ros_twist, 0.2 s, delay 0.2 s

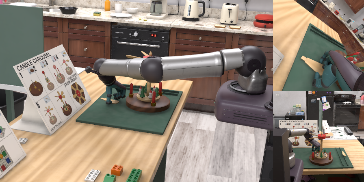R 668 -166 8, 0 0 -100, -21 -98 0, 21, tips 16 22 107, 17 72 107, 7 44 74, -10 40 66, -21 39 59. Base. Camera -16 1450 689, 31 -89 -33, -94 -35 4

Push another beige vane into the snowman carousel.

twist: {linear: {x: -0.005, y: 0.000, z: 0.008}, angular: {x: 0.00, y: 0.00, z: 0.00}}
gripper: {position: 0.006}
thumb: {thumb_x: 0.000, thumb_y: 0.035, thumb_z: -0.009}
index: {index_x: 0.005, index_y: -0.031, index_z: -0.013}
middle: {middle_x: 0.000, middle_y: 0.001, middle_z: -0.013}
ring: {ring_x: 0.000, ring_y: -0.001, ring_z: -0.015}
little: {little_x: -0.001, little_y: 0.000, little_z: -0.014}
cmd_vel: {linear: {x: 0.000, y: 0.000}, angular: {z: 0.00}}
